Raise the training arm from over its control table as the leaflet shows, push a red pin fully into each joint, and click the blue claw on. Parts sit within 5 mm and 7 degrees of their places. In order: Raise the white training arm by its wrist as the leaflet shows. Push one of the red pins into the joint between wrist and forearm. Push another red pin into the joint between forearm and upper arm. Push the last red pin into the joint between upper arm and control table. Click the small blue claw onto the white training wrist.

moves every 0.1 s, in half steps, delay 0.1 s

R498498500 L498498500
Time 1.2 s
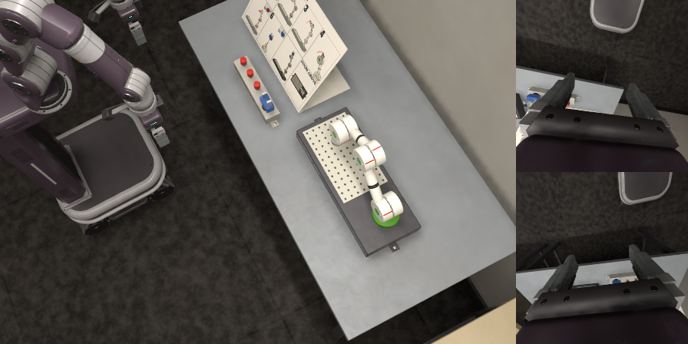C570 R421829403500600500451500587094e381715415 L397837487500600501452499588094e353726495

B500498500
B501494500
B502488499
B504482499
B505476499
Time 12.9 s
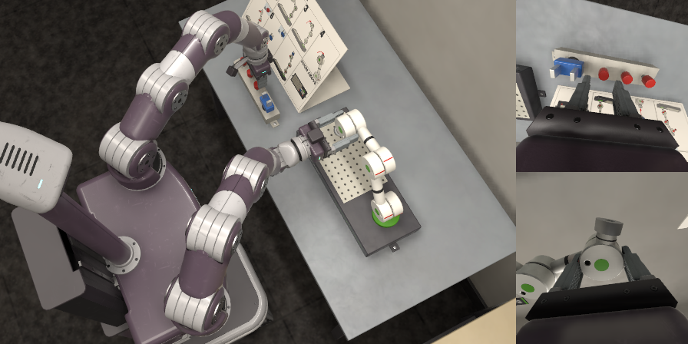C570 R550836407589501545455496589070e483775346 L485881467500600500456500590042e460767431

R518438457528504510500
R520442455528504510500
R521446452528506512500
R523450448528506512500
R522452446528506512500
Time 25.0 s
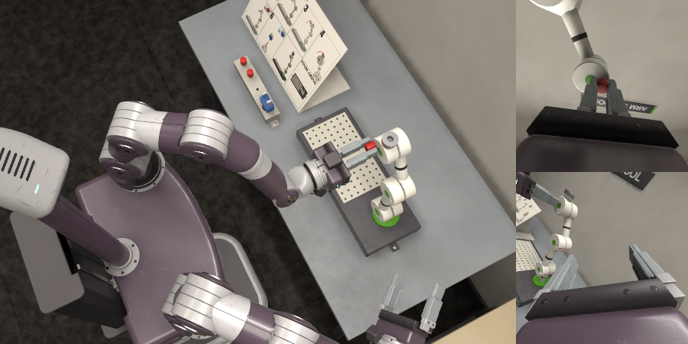C570 R574792296541493591557424469094e504749263 L557797375590500544456500590020e468739357

hold
L509498505
hold
hold
L502498502500500500515
L498498500500500500522
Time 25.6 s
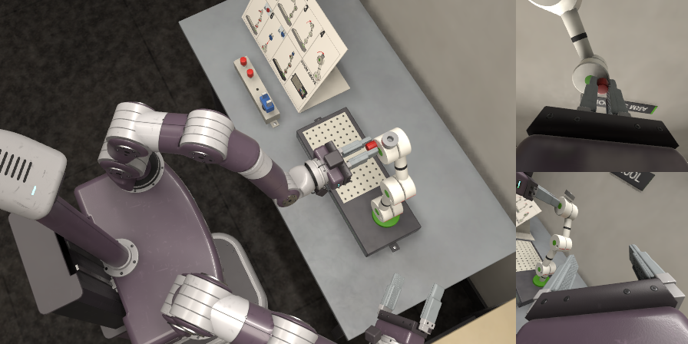C570 R574792296541493591557424469094e504749263 L557797375590500544456500590020e468739357

L494498501
L490498499
L477496493
L460498488
L439502485
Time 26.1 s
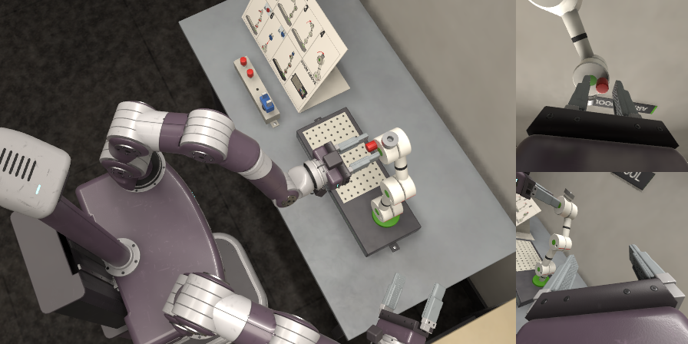C570 R574792296541493591557424469094e504749263 L554797373590500544456500590042e466737356

L424508489498500500500
L421522510491506507500
L429538537480510515500
L443548563477510522500
L451556578477508526500
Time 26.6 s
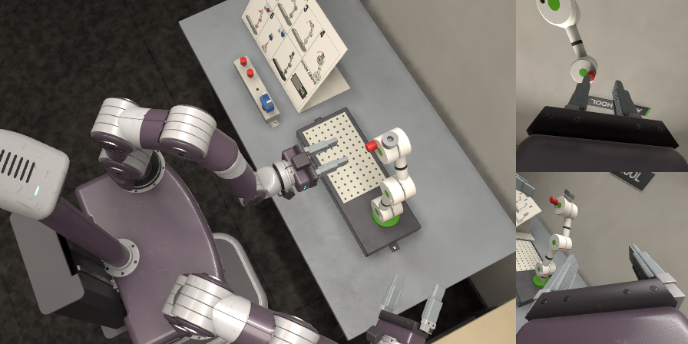C570 R574792296541493591557424469094e504749263 L537802375591508539460505592042e458733358

L454560584480506527500
L454558584484502531500
L454558584489498532500
L452556586493496533500
L452556586495494535500
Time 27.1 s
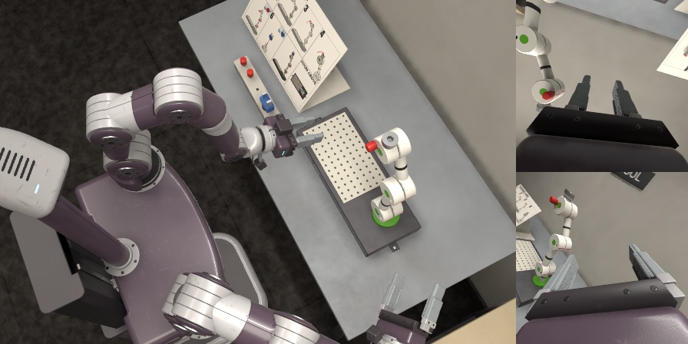C570 R574792296541493591557424469094e504749263 L525818397587538532462510592042e454730375

L452556586497494535500
L452556586499492536500
L450556584499490536500
L451552582499490536500
L451552582499492536500
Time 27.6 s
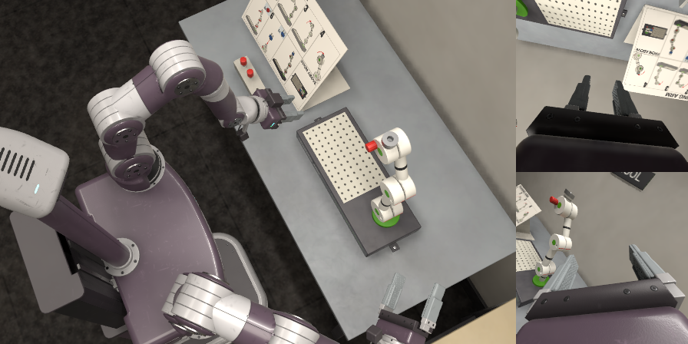C570 R574792296541493591557424469094e504749263 L512834420567565534456499590042e453730390

L453552582497492537500
L452552584495494537500
L451552582491494536500
L451552582489496534500
L451552582487496532500
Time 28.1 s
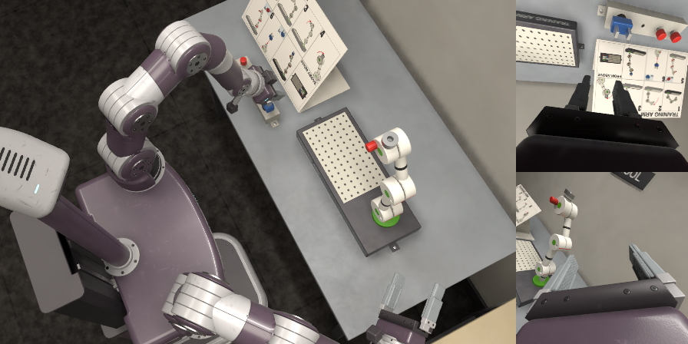C570 R574792296541493591557424469094e504749263 L498849443539586534453487588042e455736404

L451552582484496529500
L451552582480498527500
Re500502500 L450552584477500526500e499562577
L455556579477500522500
L460560571477498520500
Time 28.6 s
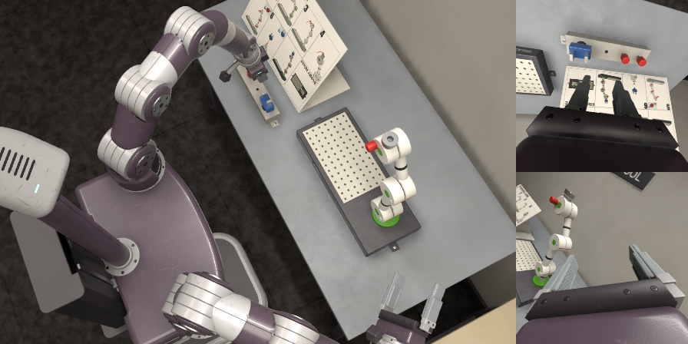C570 R574792296541493591557424469094e504749263 L484866467511598515456491589042e454754427

L471558551480500515500
L483552533485500510500
L492540517493500505500
L497528508
L500516502
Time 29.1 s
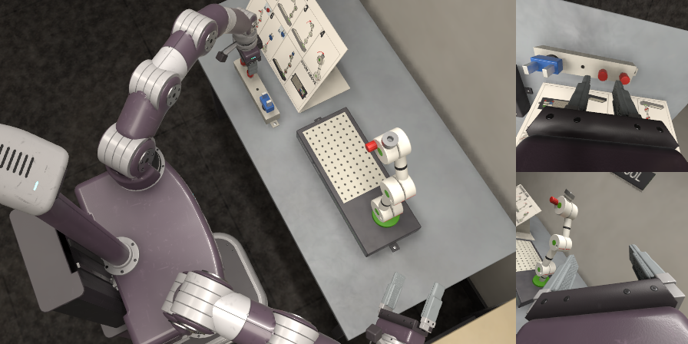C570 R574792297541493591557424469094e504749263 L477880478500600500456500590042e453773436

L500508500
L500504500500500500500
hold
hold
hold
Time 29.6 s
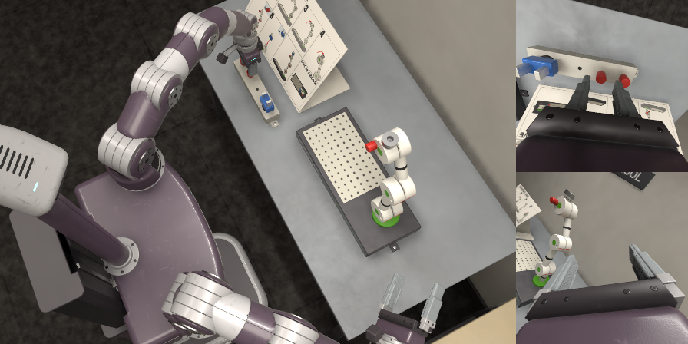C570 R574792297541493591557424469094e504749263 L477882478500600500456500590042e454774436

hold
L500498498
L502496498
hold
L500498498
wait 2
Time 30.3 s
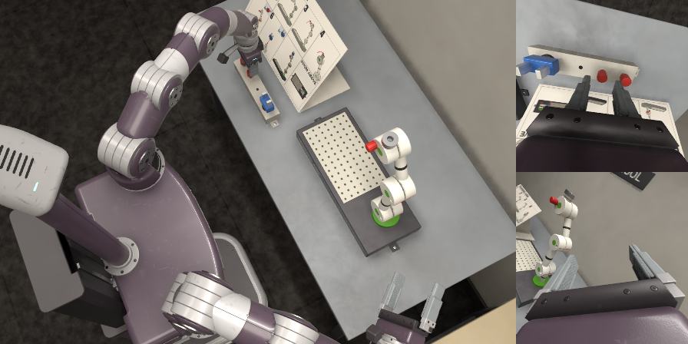C570 R574792297541493591557424469094e504749263 L478882478500600500456500590042e454774436

L496514499
L496530499
L498536498
L498536498
L498524500
